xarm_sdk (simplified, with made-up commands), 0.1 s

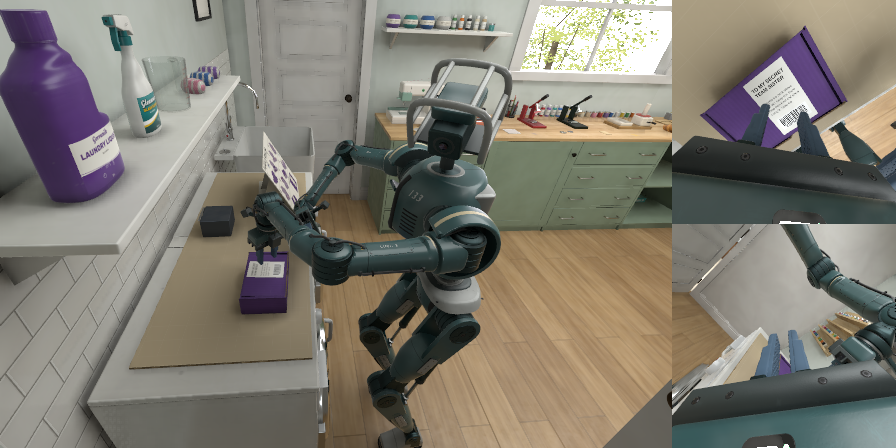R 391 -76 1009, -14 99 7, 41 -1 91, 14. L 535 -15 983, 10 -11 -99, -76 -65 0, 40. Base. Camera 415 836 1671, -9 -83 -55, -100 8 4
right.set_servo_cartesian([391.2, -76.3, 1009.0, 85.4, -23.5, -170.1])
right.set_gripper_position(108)
left.set_servo_cartesian([535.4, -14.8, 982.9, -179.9, -8.5, -49.7])
left.set_gripper_position(310)
base.move(0.0, 0.0, 0.0)

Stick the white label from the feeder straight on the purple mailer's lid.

right.set_servo_cartesian([391.8, -76.7, 1008.8, 85.4, -23.5, -170.1])
left.set_servo_cartesian([550.6, 7.5, 1025.6, -180.0, 0.1, -49.7])
base.move(-0.1, 0.0, 0.0)
